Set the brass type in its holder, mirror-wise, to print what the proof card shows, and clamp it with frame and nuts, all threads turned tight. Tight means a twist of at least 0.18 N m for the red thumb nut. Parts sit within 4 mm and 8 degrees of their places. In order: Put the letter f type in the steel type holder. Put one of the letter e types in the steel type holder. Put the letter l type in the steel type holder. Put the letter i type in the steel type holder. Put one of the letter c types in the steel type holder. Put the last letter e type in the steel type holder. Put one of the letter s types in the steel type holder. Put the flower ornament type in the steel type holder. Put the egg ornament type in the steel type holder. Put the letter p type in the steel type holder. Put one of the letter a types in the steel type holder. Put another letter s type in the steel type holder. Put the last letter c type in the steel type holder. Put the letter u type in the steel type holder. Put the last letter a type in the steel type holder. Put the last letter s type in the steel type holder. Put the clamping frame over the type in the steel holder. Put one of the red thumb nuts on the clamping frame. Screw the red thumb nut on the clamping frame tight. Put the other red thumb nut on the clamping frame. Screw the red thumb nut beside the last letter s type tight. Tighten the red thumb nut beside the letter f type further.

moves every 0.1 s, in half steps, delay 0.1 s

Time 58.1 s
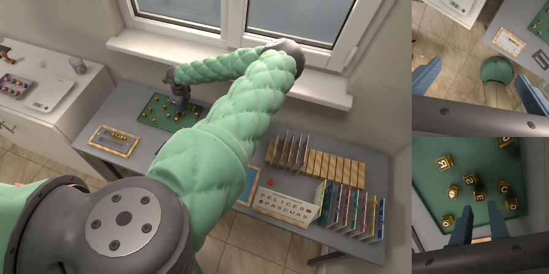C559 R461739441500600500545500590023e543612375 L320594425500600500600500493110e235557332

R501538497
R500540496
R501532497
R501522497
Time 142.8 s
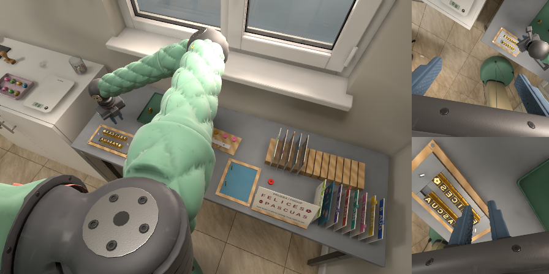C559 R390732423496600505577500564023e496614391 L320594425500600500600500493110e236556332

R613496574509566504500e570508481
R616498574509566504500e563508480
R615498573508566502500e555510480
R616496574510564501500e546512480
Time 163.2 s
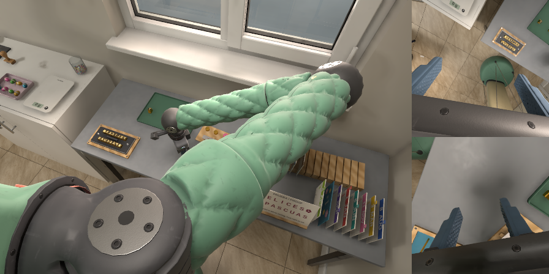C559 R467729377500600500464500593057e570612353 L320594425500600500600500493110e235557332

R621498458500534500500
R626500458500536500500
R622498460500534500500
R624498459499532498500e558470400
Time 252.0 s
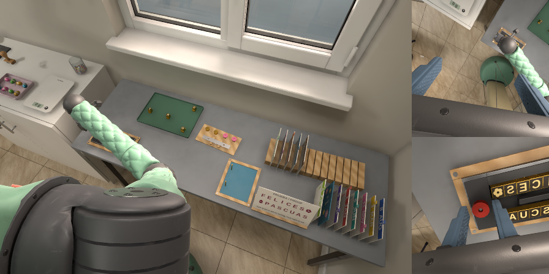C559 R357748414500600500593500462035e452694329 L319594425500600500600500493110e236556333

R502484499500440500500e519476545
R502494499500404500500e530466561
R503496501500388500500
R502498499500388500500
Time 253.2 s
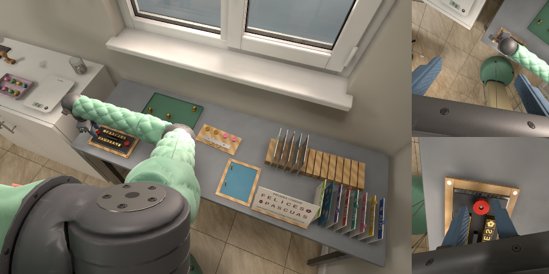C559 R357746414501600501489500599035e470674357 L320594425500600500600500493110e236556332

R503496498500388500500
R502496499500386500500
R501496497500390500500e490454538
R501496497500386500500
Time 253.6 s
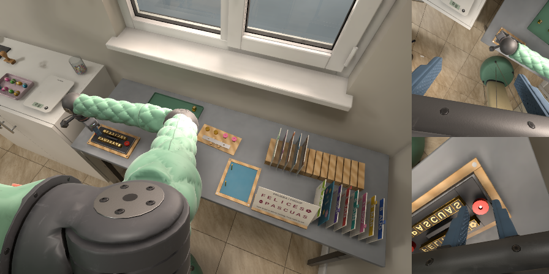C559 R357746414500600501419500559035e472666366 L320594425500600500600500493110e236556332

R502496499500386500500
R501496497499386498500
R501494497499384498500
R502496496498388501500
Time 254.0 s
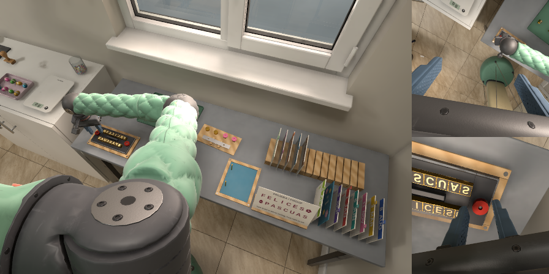C559 R357746414500600501402501479035e473656373 L320594425500600500600500493110e236556332

R503498498498388501500
R503500498500404500500
R502508499500446500500
R502512499500484500465e477500499
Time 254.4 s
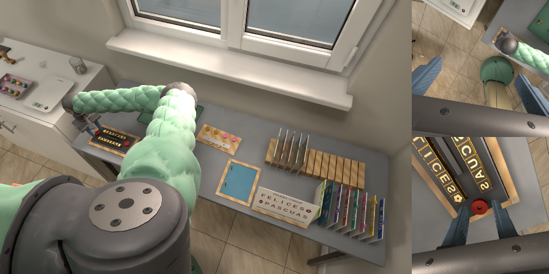C559 R357746414500600501451501413035e472649378 L320594425500600500600500493110e236556332

R501508497
hold
hold
hold
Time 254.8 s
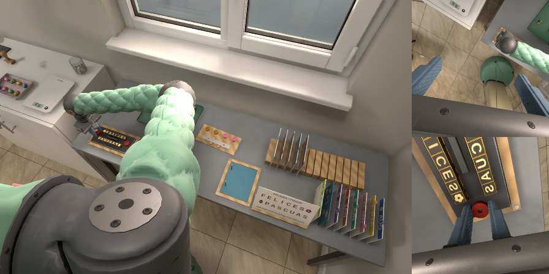C559 R357748414500600500453500412023e471648378 L320594425500600500600500493110e236556332

hold
R502496496500516500500
R502496496500560500500
R501496497500598500500
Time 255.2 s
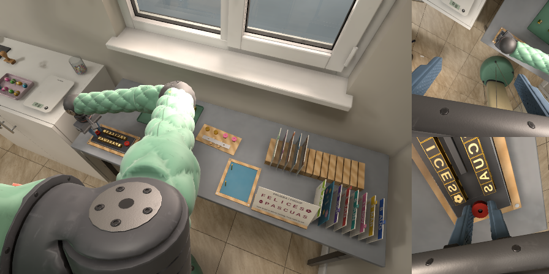C559 R357748414500600500444501417023e471649378 L320594425500600500600500493110e236556332

R501496497501610502500
R501496497501616502500
R501496497501614502500
R501496497501616502500e484538472
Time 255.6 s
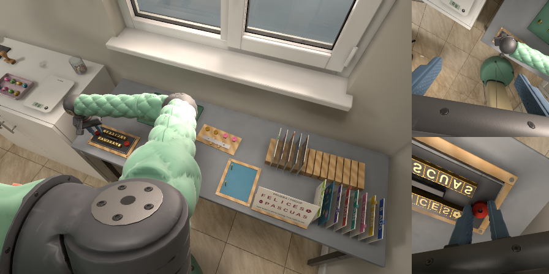C559 R357748414501600501401501484022e472657373 L320594425500600500600500493110e236556332

R501496497499614503500
R501496497499614503500
R501496497501614502500
R501496497501614502500
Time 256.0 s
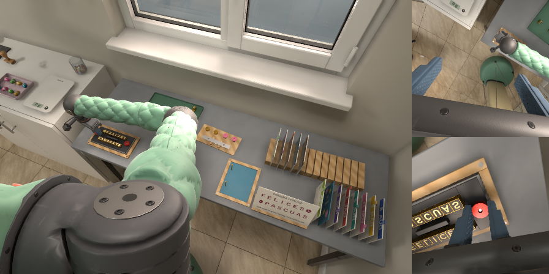C559 R357748414500600500422500562022e472665366 L319594425500600500600500493110e236556332

R500496496501614502500
R501496497499614503500
R501496497499614503500e471536461
R501496497501614502500
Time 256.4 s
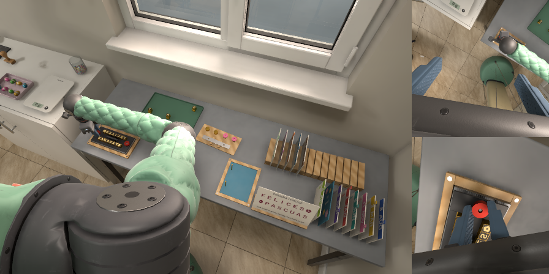C559 R357748414500600500494500600022e470675357 L320594425500600500600500493110e236556332

R501496497501612502500
R501496497501614502500
R501496497499616503500
R501496497499612503500e455528457
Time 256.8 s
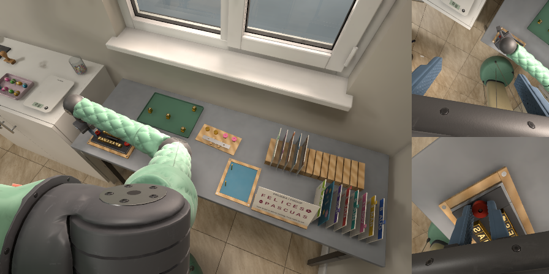C559 R358748414500600501570499571022e466683347 L320594425500600500600500493110e236556332

R501496497499614503500
R501496497499616503500
R501496497501612502500
R501496497501596502500e451514466
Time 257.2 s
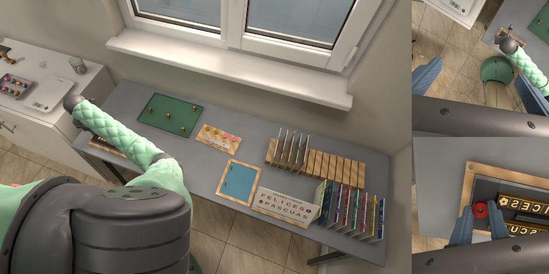C559 R358748414500600501600500496022e458691336 L320594425500600500600500493110e236556332

R501496497499556503500
hold
hold
R501496497500500500500
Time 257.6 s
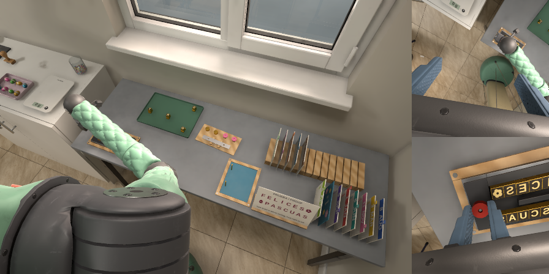C559 R358748414500600500593500462022e453693330 L320594425500600500600500493110e236556333

R501496497500500500513
hold
hold
hold
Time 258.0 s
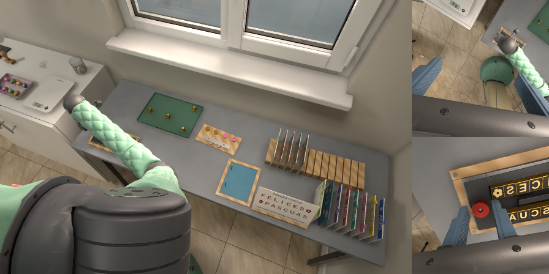C559 R357748414500600500593500462035e453693330 L320594425500600500600500493110e236556333

R502494499
R503484498
R503478498500482500500
R502484499500440500500
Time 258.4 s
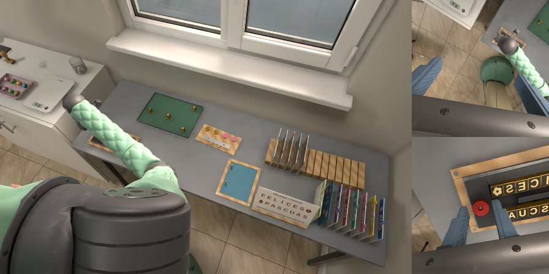C559 R357747414500600500593500464035e453693330 L320594425500600500600500493110e236556333

R502492499500404500500
R502496499500390500500
R502498499500388500500e528458565
R501496497500388500500
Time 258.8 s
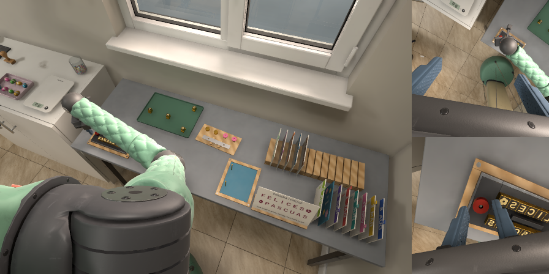C559 R357746414500600501595500532035e460689339 L320594425500600500600500493110e236556333

R503496498500388500500
R501496497500388500500
R502496499500386500500
R503496498499388498500
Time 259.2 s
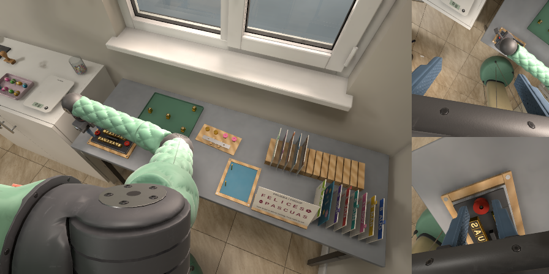C559 R357746414500600501539499592035e467681350 L320594425500600500600500493110e236556332

R502496499499390498500
R501496497498390501500e500450548
R501496497498388501500
R503496498500388500500
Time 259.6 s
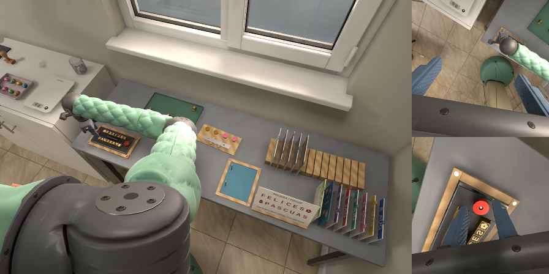C559 R357746414500600501459500591035e471672360 L320594425500600500600500493110e236556332

R502496496500388500500
R502496499500388500500
R502494499500386500500
R501496497500388500500
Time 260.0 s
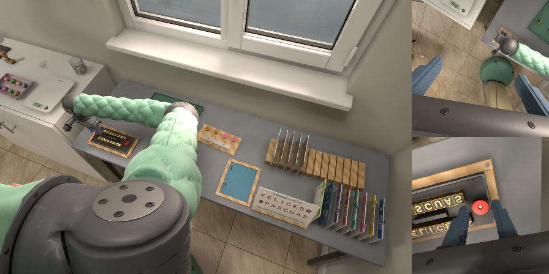C559 R357746414500600501405500530035e473662368 L320594425500600500600500493110e236556332

R501496497500388500500
R501496497500388500500
R503496498499388498500
R501496497499388498500e477460525
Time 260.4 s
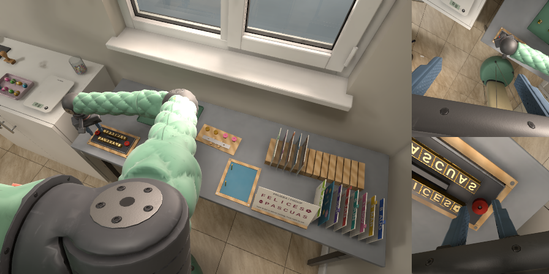C559 R357746414500600501420500441035e472652376 L320594425500600500600500493110e236556332

R502500499500406500500
R502510499500448500500
R502516496500482500465
hold
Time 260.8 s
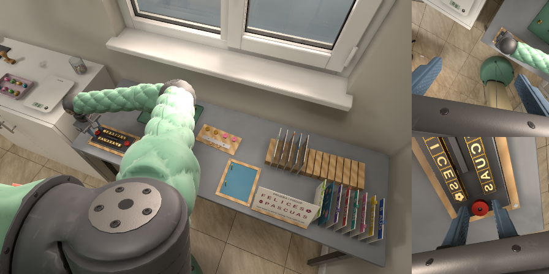C559 R357748414500600501453501412035e471648378 L320594425500600500600500493110e236556332

hold
hold
R501496497498518501500
R501496497498562501500
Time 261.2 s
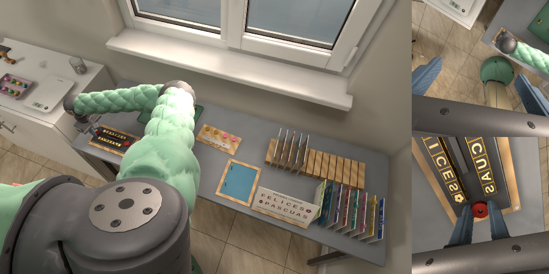C559 R357748414500600501452501412023e471648378 L320594425500600500600500493110e236556332

R501496497501598502500
R501496497501610502500
R501496497501614502500e488538475
R501496497501616502500
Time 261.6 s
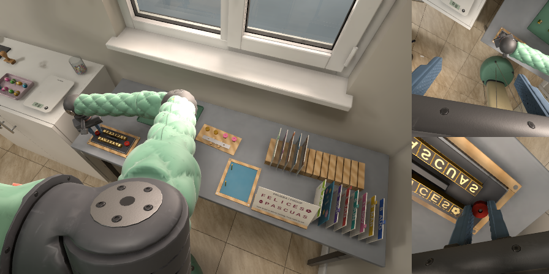C559 R357748414500600501407500463022e472654374 L320594425500600500600500493110e236556332

R501496497501616502500
R501496497499616503500
R501496497499614503500
R501496497501612502500e478538466
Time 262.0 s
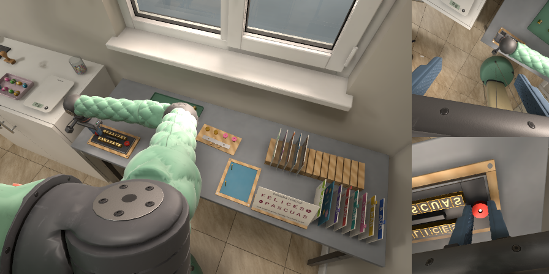C559 R357749414500600501410500545022e472663368 L319594425500600500600500493110e236556332

R501496497501614502500
R501496497499616503500
R501496497499616503500
R501496497499616503500e469536462
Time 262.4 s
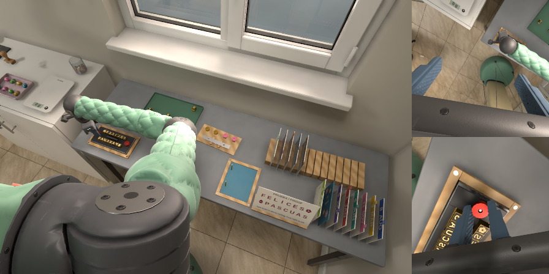C559 R357749414500600501473499596022e471672360 L320594425500600500600500493110e236556332

R501496497500616500500
R501496497500614500500
R501496497501612502500
R501496497501616502500
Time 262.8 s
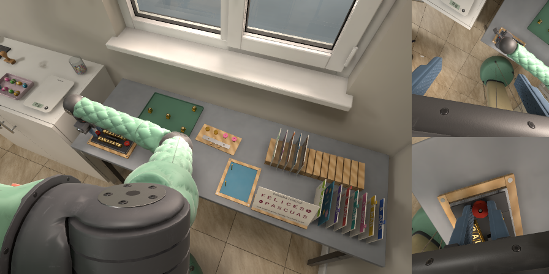C559 R357749414501600501553499585022e467680351 L320594425500600500600500493110e236556332

R501496497499616503500
R501496497499612503500e455528457
R501496497501614502500
R501496497501616502500
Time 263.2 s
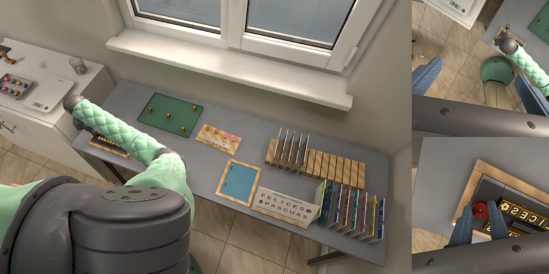C559 R358749414501600500598499517022e461688340 L319594425500600500600500493110e236556332

R500496496501598502500
R501498497499554503500
hold
hold
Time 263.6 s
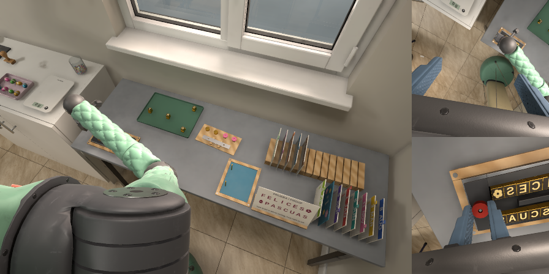C559 R358749414500600500593500462022e453693330 L320594425500600500600500493110e236556333

hold
R501496497500500500513
hold
hold
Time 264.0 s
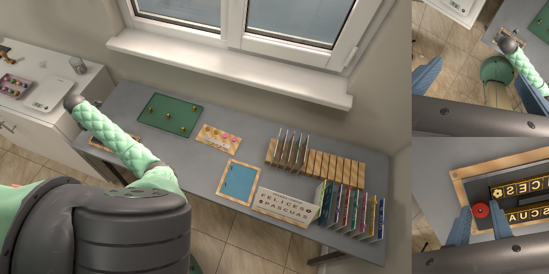C559 R357749414500600500592500462035e453694330 L320594425500600500600500493110e236556333

hold
R503492498
R503482498
R501478497500482500500e502486524
R501484497500440500500e519474545
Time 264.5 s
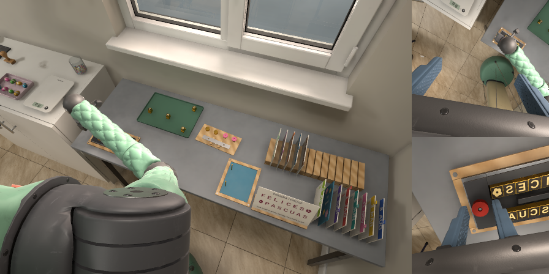C559 R358747414500600500593500462035e453694330 L320594425500600500600500493110e236556333

R503492501500404500500e528466558
R502496499500390500500e528462562
R502498499500390500500
R501496497500386500500
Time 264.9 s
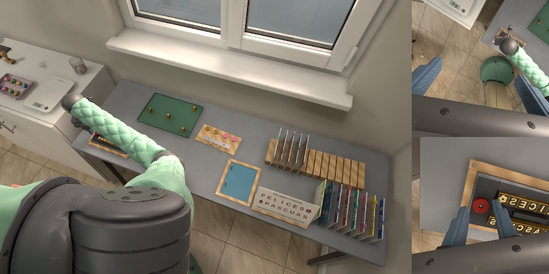C559 R357746414500600501598499521035e461689340 L320594425500600500600500493110e236556333

R502496499498386501500
R501496497498388501500
R502496499500388500500
R503496498500388500500e507450553
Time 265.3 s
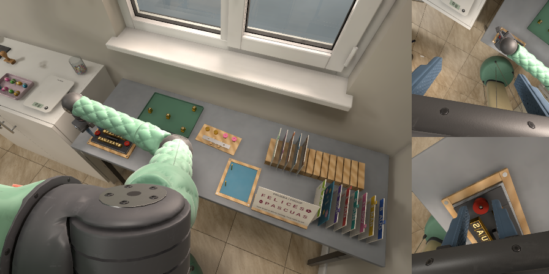C559 R357746414500600501549500587035e467681351 L320594425500600500600500493110e236556332

R502494499500386500500
R502496499500388500500
R502496496499390498500
R502496496499388498500
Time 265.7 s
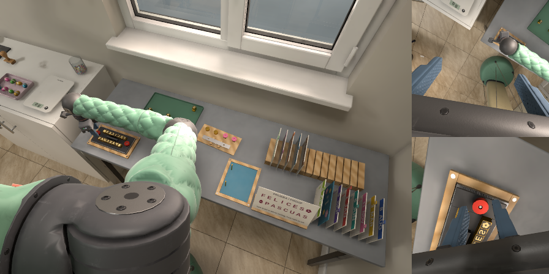C559 R357746414500600501468499595035e471671361 L320594425500600500600500493110e236556332

R501496497500386500500
R502496499500386500500
R502496499500386500500
R501496497498388501500e484456532
